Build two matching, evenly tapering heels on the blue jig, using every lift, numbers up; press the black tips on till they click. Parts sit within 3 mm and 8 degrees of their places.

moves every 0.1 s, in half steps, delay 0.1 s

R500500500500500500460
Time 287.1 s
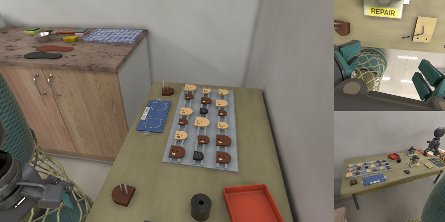C538 R442603297500600501460500408112e346493244

R500500502500498500500
R502500504500492500500
R504502508500484500500
R506504512500476500500
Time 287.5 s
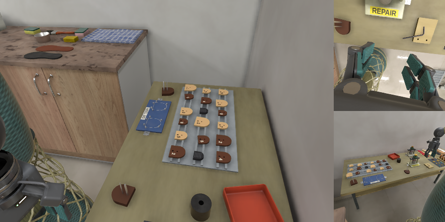C538 R442603298500600501469501405072e347493243

R508506516500468500500
R510506518500464500500e520518488
R508506518500462500500e520520486
R508506516500462500500e518518488
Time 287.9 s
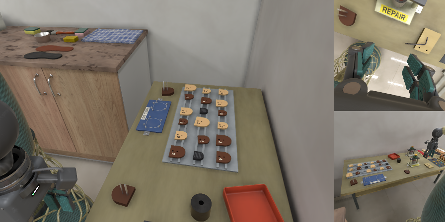C538 R444605301499600500496500400072e351496241

R508508518500462500500e520518490
R510506518500462500500e518516492
R508506518500462500500e518516492
R508506518500462500500e518516492
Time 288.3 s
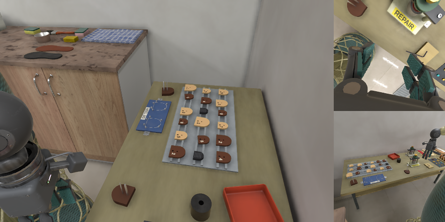C538 R446606305500600500522500402072e356500240

R508508518500462500500e520516492
R510506518500462500500e522516494
R508506518500462500500
R508506518500462498500
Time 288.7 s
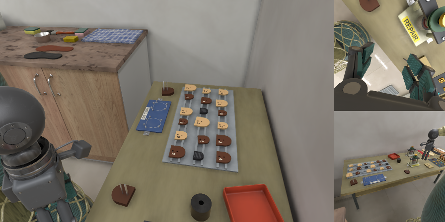C538 R448608309500600500553500415072e360503239

R508506518500464498500
R508508518500464500500e522518494
R510508518500462500500e522520492
R510506518500462500500e522518494
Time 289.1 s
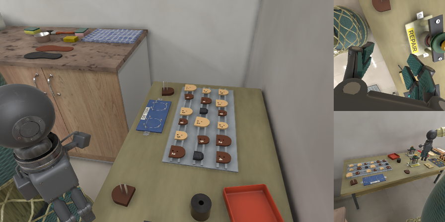C538 R450609313500600500575500434072e365507238

R508506518500462500500
R508506518500462500500
R508506518500462500500
R508506518500464500500
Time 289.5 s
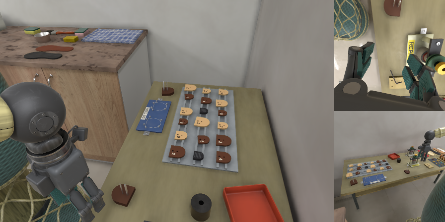C538 R451611317500600500591500458072e370510238

R508508518500462500500e520520496
R510506518500462500500e522522496
R510506516500462500500e522518498
R510506518500462500500e520516500
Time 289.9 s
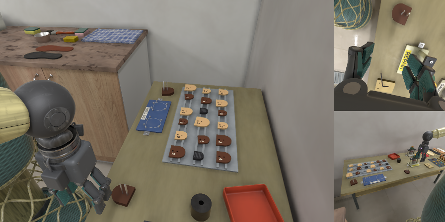C538 R453612321500600500599500487072e374514238

R508506520500462500500e520516500
R508508518500464500500
R508506518500462500500
R508508518500462500500
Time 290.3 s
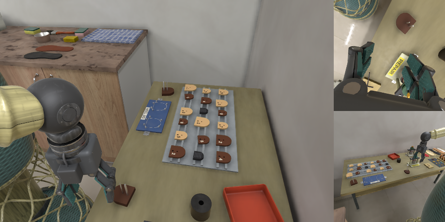C538 R455614325500600500599500516072e379517238

R508506516500464500500e520518500
R508506516500462500500e520520500
R508506518500462500500e520518502
R510506520500462500500e522516504
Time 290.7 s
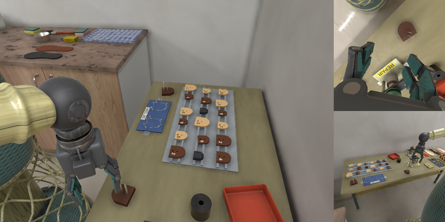C538 R456615328500600500591500541072e384520239

R510506518500462500500e522516504
R508508516500464500500e520516502
R508506518500464500500e520514504
R508506518500462500500e520516506
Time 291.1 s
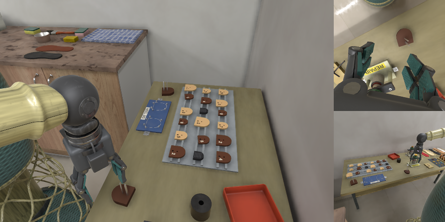C538 R458616332500600500576500565072e388524240

R508508518500462500500e520516506
R508508520500462500500e522516506
R510510522500462500500e524516508
R512514524500462500500e526518511
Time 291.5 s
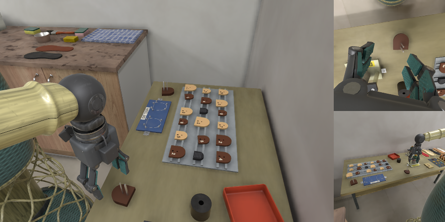C538 R461619337500600500550500587072e393527241

R513518528500466500500e530518515
R515524532500470500500e536518521
R513526530500480500500e534516521
R511524526500490500500e528514519
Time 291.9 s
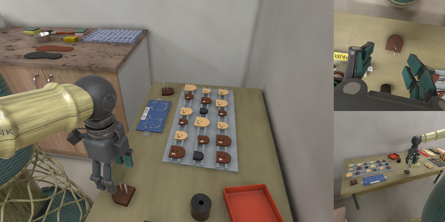C538 R463623343500600500533500594072e401531245

R508514516
hold
hold
R500502500
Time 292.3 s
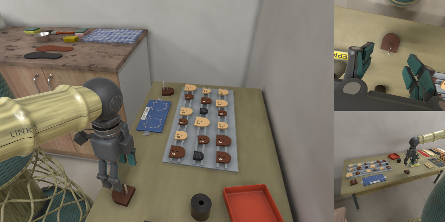C538 R464625345500600500532500595072e403532247

R500510500
R500520502500498500500
R500534502
R500544500
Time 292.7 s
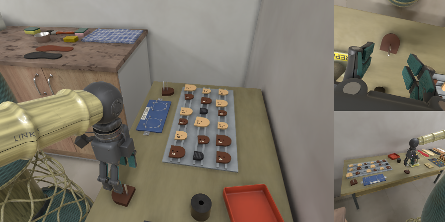C538 R464630345500600500531500595072e404534248

R500548500e514526498
R500546500e514528498
R500546500e514524500
R500544500e514520504
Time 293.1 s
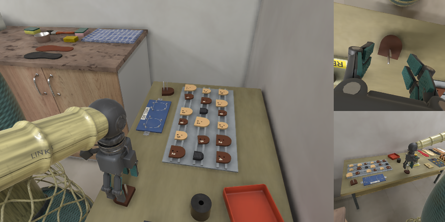C538 R464640345500600500531500595072e407539248

R500538502e512518502
R500532502e510516502
R500524500e506512500
R500516500e504508500
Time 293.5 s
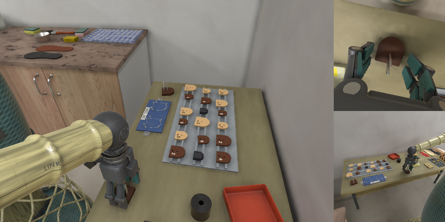C538 R464648345500600500531500595072e410543248

R500508500e502504500
R500504500500500500481
R498502500
hold
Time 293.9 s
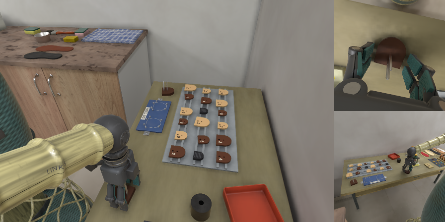C538 R464649345500600500531500595058e410543248

R498498502
hold
hold
R500500500
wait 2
R500486500
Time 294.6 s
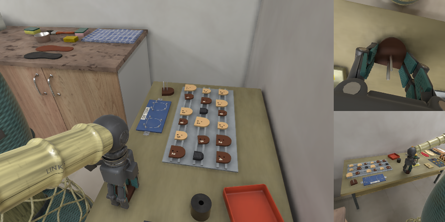C538 R464649346500600500531500595057e410543248

R500470500
R500450504500502500500e486476498
R500436508500506500500e486470502
R502444516500518500500e494468512
